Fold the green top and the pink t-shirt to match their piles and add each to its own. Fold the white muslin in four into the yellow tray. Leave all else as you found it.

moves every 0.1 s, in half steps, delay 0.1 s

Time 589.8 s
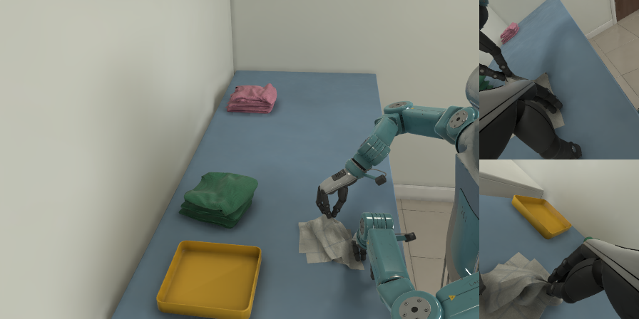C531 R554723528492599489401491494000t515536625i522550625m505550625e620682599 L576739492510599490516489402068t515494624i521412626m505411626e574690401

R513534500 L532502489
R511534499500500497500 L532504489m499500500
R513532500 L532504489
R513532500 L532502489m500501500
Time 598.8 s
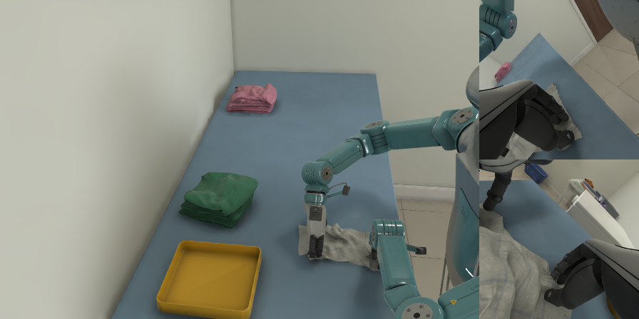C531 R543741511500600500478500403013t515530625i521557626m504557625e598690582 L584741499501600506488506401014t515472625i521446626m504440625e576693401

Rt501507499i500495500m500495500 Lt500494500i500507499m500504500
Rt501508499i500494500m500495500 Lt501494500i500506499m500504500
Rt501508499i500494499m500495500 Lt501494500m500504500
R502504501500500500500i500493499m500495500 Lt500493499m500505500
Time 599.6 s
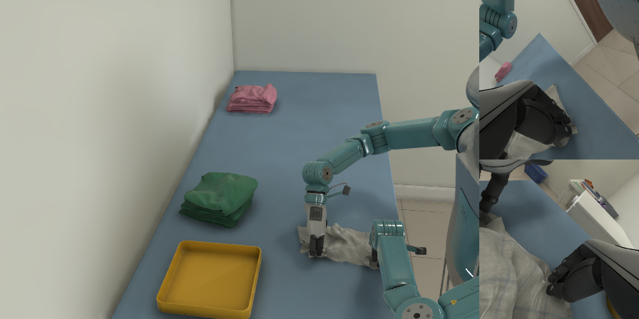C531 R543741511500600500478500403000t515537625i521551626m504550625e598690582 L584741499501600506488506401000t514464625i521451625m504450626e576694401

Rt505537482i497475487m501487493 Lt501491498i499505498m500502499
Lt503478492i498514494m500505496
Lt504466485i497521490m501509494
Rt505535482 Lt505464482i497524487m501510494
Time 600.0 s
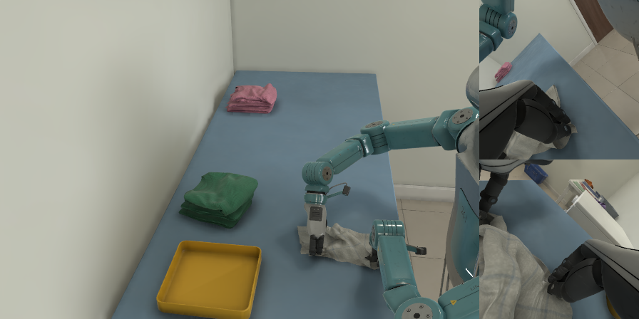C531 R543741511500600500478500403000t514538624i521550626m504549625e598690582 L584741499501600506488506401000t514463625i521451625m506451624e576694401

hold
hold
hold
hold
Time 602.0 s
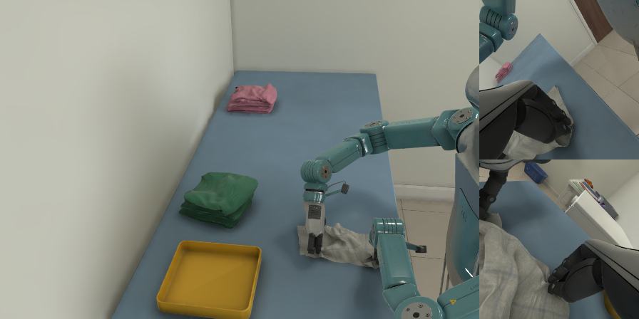C531 R541738511500600500478500403000t514539624i521550626m504549625e597689582 L584738499501600506488506401000t513461624i521454624m508451624e575692400

R484466500 L500466500
R484466500 L500466500
R486466502 L502468501
R486468502 L500468500
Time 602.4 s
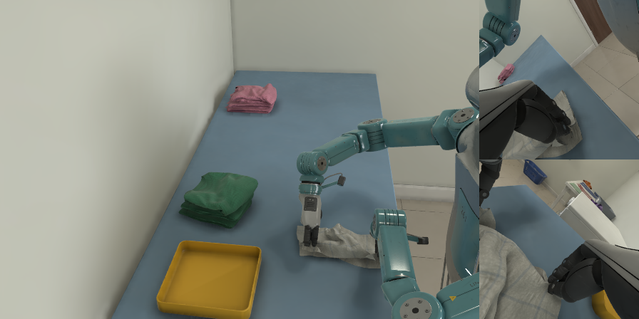C531 R538730511500600500478500403000t514539624i521550626m504549625e594686581 L584730499501600506488506401000t513461624i521454624m508451624e573689401

R486470502 L500470500
R489474501 L500474500
R492480501 L500480500
R496490499 L500490500
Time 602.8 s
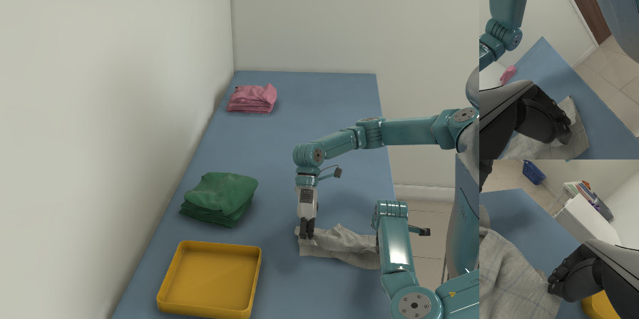C531 R535724511500600500478500403000t514539624i521550626m504549625e592684580 L584724499501600506488506401000t513461624i521454624m508451624e572686401

hold
hold
R500500500
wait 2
R499498502 L500498500
R497490503497500500500 L500490503503500500500
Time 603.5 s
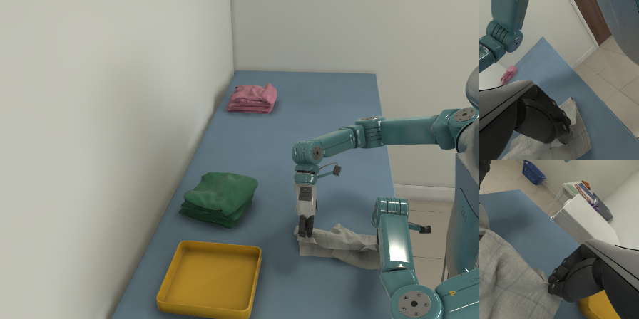C531 R535724511500600500478500403000t514539624i521550626m504549625e592684580 L584724499501600506488506401000t513461624i521454624m508451624e572685401

R493480505496500502500 L501480506
R491472508493502502500 L501470506506500499500
R487464510490502502500 L502464507506502499500
R484456513490502502500 L502456510508502499500i497520489
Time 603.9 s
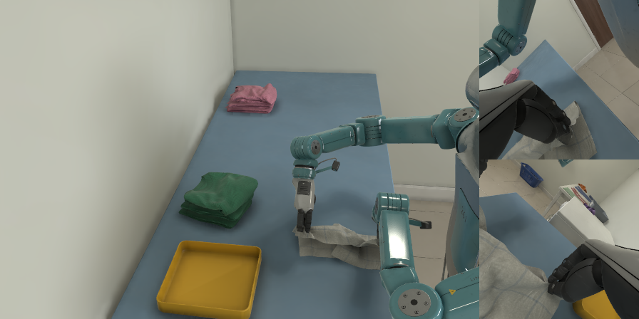C531 R533718512499600495477495403000t514539624i521550625m504549625e592682581 L584718500501600509488509401000t513461624i521454624m508451624e571684401

R485450516487502503500 L503450513508500499500
R483446517487502503500 L504446514508500499500
R485444519487502503500e501480511 L504444514510502500500
R486444517487502503500e501480511 L503442515511502499500e491476505
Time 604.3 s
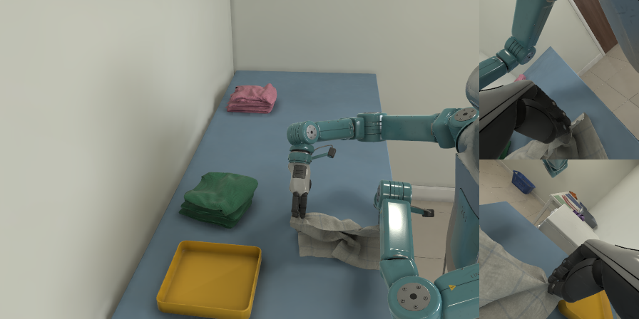C531 R529706516496599485475485404000t514538624i521550625m504549625e593679583 L585706503502599517487517402000t513461624i521454624m508451624e570680403

R488442518486502504500e502484510 L502442514511500499500
R489442517483502505500e504488508 L503442515513500497500
R491444518483502505500 L503444515513502497500
R492444519483502505500 L503442515515502497500
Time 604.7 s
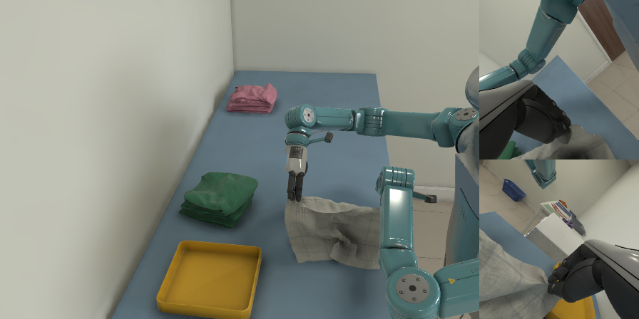C531 R527693519493596474475473407000t514538624i521550625m504549625e593676585 L586693507504597525486525404000t513461624i521454624m508451624e568676404

R491442521483502505500 L503442515517500498500
R492442522483502505500 L503444515517500498500
R494444521483502505500 L503444515515500497500
R495446519483502505500 L502446517515502497500
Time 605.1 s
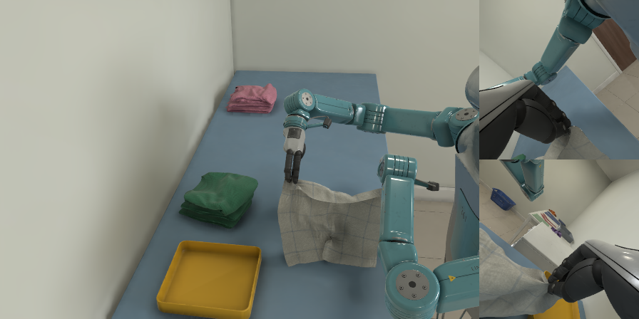C531 R525681523489592463475461411000t514538624i521550625m504549625e594675586 L587681511506593536487537408000t512461624i521456623m508451624e568674406

R495448519485502503500 L505448517514502498500
R498454519486502504500 L503452515514500498500
R499460517487502503500 L503458513511500499500
R500466513490500502500 L502468510508500499500
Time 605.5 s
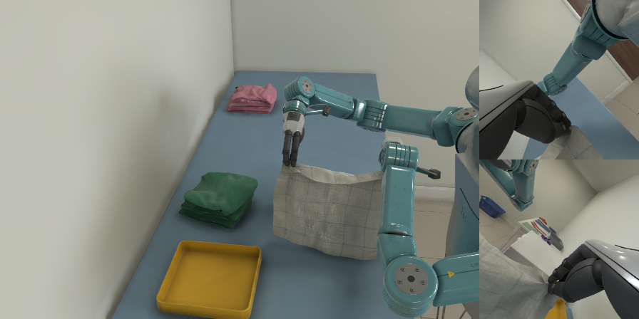C531 R525673526487588455475453415000t514538624i521550625m504549625e595673587 L587672514507590543487544411000t512461624i521456623m508451624e567672408

R498474509493500502500 L502474510508500499500
R499486504 L501486506
hold
hold
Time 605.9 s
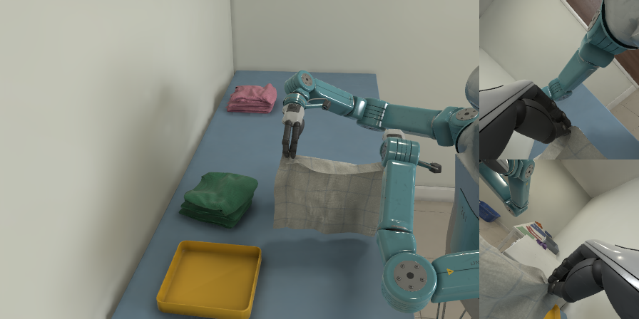C531 R525669527486587452475450417000t514538624i521550625m504549625e595673587 L588669515507588547487547413000t512461624i521456623m508451624e567671409

hold
hold
hold
hold
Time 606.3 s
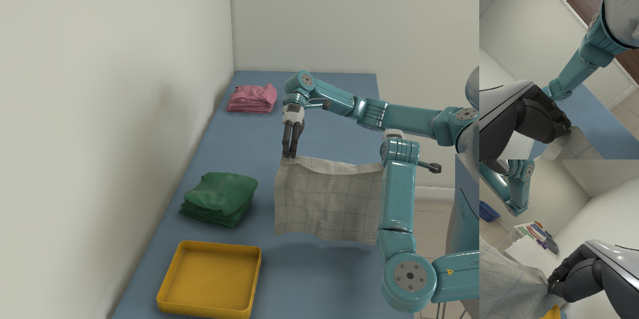C531 R525669527486587453475450417000t514538624i521550625m504549625e595673587 L588669515507588547487547413000t512461624i521456623m508451624e567671409

hold
hold
hold
hold
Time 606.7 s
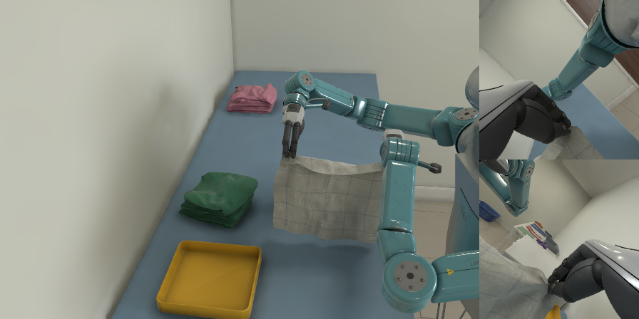C531 R525669527486587453475450417000t514538624i521550625m504549625e595673587 L588669515507588547487547413000t512461624i521456623m508451624e567671409

hold
hold
hold
hold
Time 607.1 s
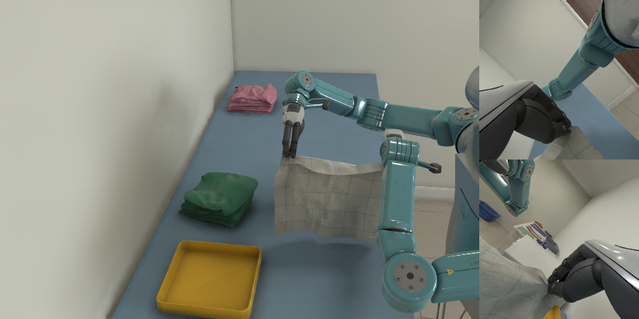C531 R525669527486587453475450417000t514538624i521550625m504549625e595673587 L588669515507588547487547413000t512461624i521456623m508451624e567671409

hold
hold
hold
hold
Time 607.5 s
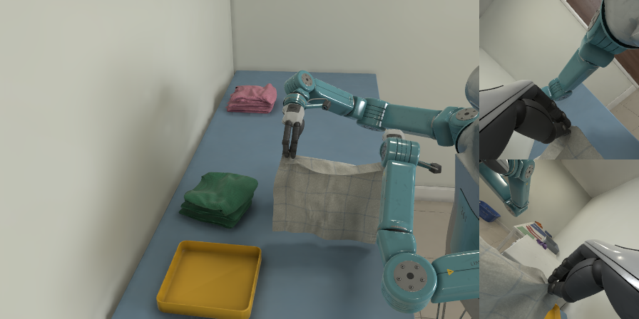C531 R525669527486587453475450417000t514538624i521550625m504549625e595673587 L588669515507588547487547413000t512461624i521456623m508451624e567671409

hold
hold
hold
hold
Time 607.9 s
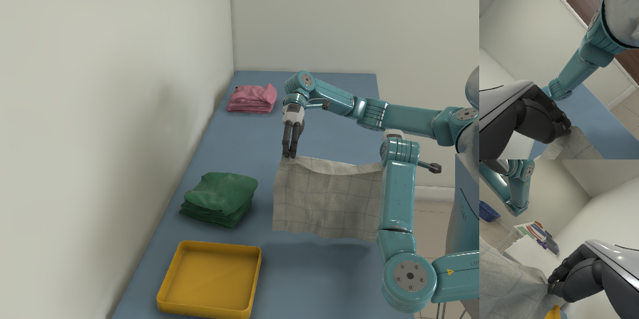C531 R525669527486587453475450417000t514538624i521550625m504549625e595673587 L588669515507588547487547413000t512461624i521456623m508451624e567671409

hold
hold
hold
hold
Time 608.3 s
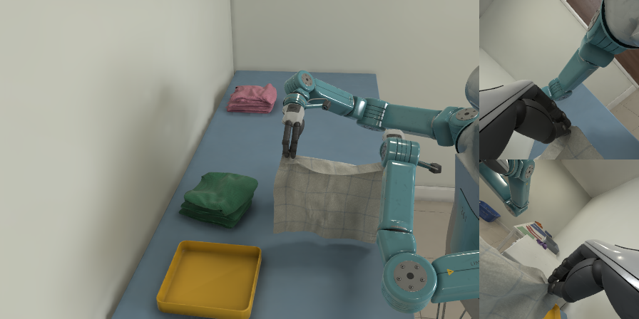C531 R525669527486587453475450417000t514538624i521550625m504549625e595673587 L588669515507588547487547413000t512461624i521456623m508451624e567671409

hold
hold
hold
hold
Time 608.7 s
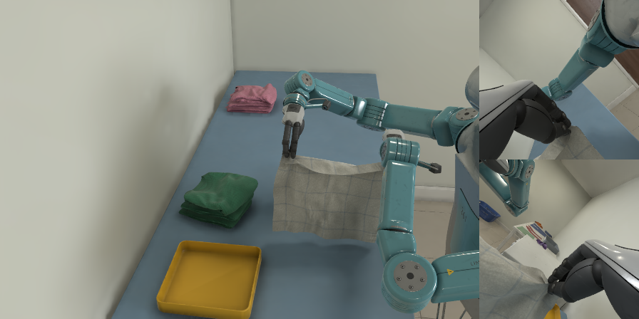C531 R525669527486587453475450417000t514538624i521550625m504549625e595673587 L588669515507588547487547413000t512461624i521456623m508451624e567671409

hold
R498498493 L499498492
R494496485 L497496485
R492496478e491492492 L496496479
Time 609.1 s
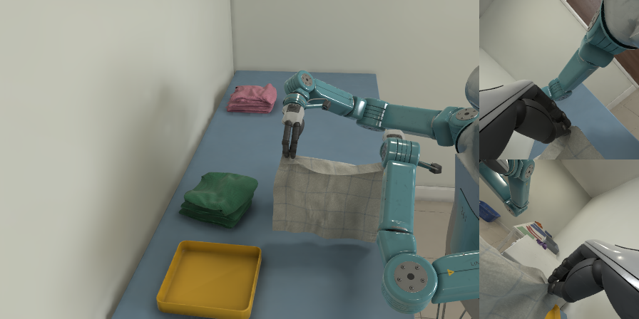C531 R524669525486587453475451417000t514538624i521550625m504549625e594672586 L587669513507588547487547413000t512461624i521456623m508451624e567671408

R490496477 L498496478500502500500
R490494477 L497494475
R490494474500498500500 L497496472
R488494470 L495496468
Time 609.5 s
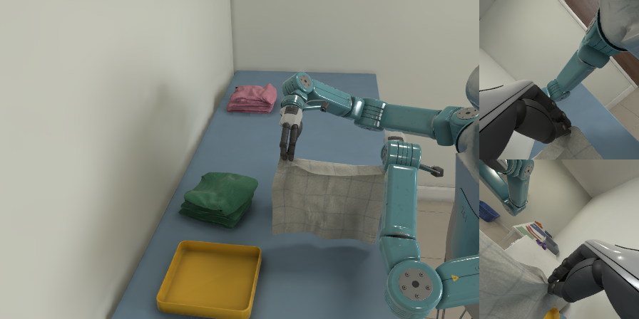C531 R522668520486587452476451417000t514538624i521550625m504548625e591671584 L586668507507588547486547413000t512461624i521457623m508451624e568672403

R488494467503498500500 L495494465
R488496464 L495494465
R487496462 L495496462498502499500
R487496459500500500500 L494496459
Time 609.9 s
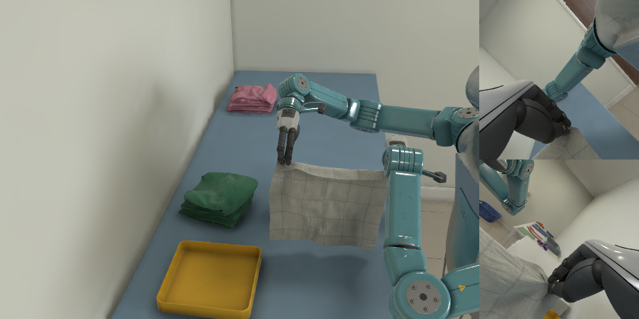C531 R520667514487588454476452416000t514538624i521550625m504548625e587670579 L585667501507588546486547413000t512461624i521457623m508451624e569672396

R487494459500498500500 L494496457
R487496456503498500500 L494498454
R488498452 L493498451
R487498449503500500500 L493498448500502500500
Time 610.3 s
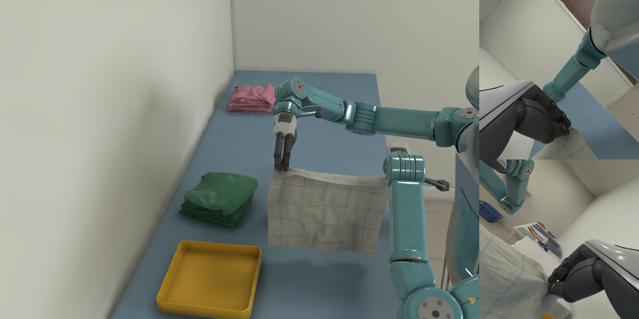C531 R517666503488588455477453415000t514538624i521550625m504548625e582669574 L583666490507588546486547413000t512461624i521457623m508451624e571674388

R489500447503500500500 L491500447
R487500446503500500500e478486470 L491502444
R487500443503500500500 L491502444498500499500
R488500444504500501500 L491502444496500499500
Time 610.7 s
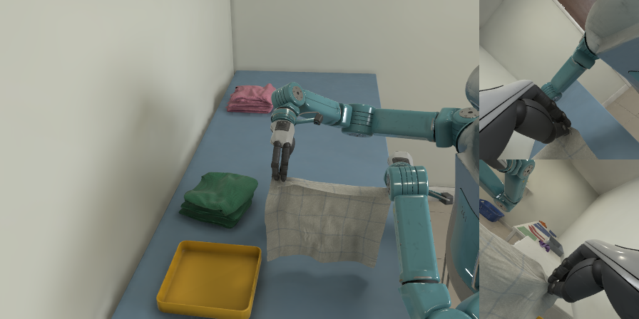C531 R515666493489589456477455414000t514538624i521550625m504548625e577667567 L581666480507588546485547413000t512461624i521457623m508451624e576676378

R488502444504500501500 L491502444e524498455
R488502444503500500500 L491502444e526498454
R487506449504502498500 L492506450497502500500
R493514477 L498516478492502501500
